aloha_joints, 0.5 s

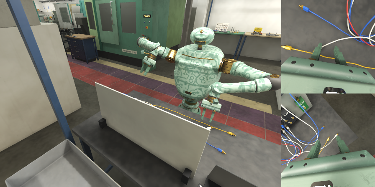R joints 144 59 -115 129 -130 108 -123, 456 -293 277, 48 -23 -85, -44 -90 0, 53. L joints 105 56 -111 128 -148 84 -121, 475 238 80, 44 3 -90, 7 -100 0, 40. Torso joints 307. Base. Camera 1284 312 701, -68 -52 -52, -60 80 -1
[1.835, 0.986, -1.929, 2.235, -2.580, 1.472, -2.109, 0.36, 2.510, 1.025, -2.005, 2.252, -2.265, 1.883, -2.139, 0.48, 0.307, 0.000, 0.000, 0.000]

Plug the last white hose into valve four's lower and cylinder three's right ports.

[1.860, 0.859, -1.910, 2.204, -2.638, 1.751, -1.813, 0.33, 2.400, 0.956, -2.060, 2.160, -2.372, 1.882, -1.961, 0.51, 0.308, 0.000, 0.000, 0.000]
